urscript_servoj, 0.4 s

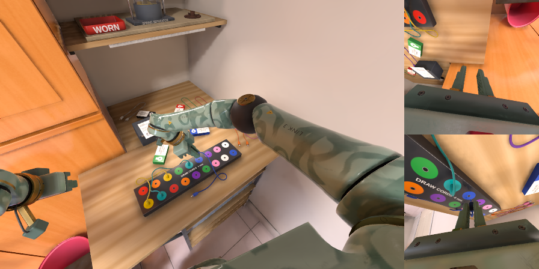R joints 84 3 -110 58 -141 121 -58, 502 -136 67, -14 -53 -84, 97 -25 0, 11. L joints 46 62 -51 132 75 -100 90, 449 272 171, 50 0 -87, 0 100 0, 26. Torso joints 354. Base. Head -20 47. Camera 135 -27 590, 64 -24 -73, -34 -94 0
servoj([1.4658, 0.0566, -1.9190, 1.0173, -2.4672, 2.1109, -1.0185]) # right
rq_move(230) # right
servoj([0.8064, 1.0866, -0.8894, 2.2983, 1.3008, -1.7484, 1.5791]) # left
rq_move(195) # left
set_torso([0.354])
set_base([0.000, 0.000, 0.0000])
set_head([-0.3509, 0.8161])

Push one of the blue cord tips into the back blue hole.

servoj([1.4401, 0.0304, -1.9286, 0.9563, -2.4510, 2.1062, -1.0546]) # right
rq_move(255) # right
